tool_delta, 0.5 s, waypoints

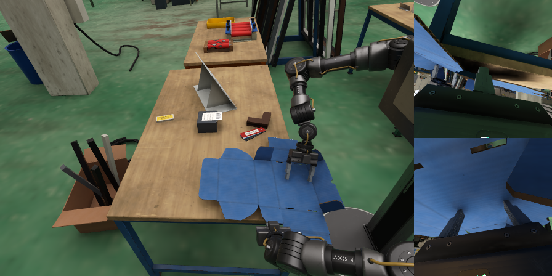R 331 832 662, -19 85 -49, 98 18 -6, 90. L 159 821 446, 5 63 78, -100 0 6, 0. Base. Camera 1633, -6 65 76, 100 9 0

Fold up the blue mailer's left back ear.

R507501512482500510501 L459502519500500500500 B500500500
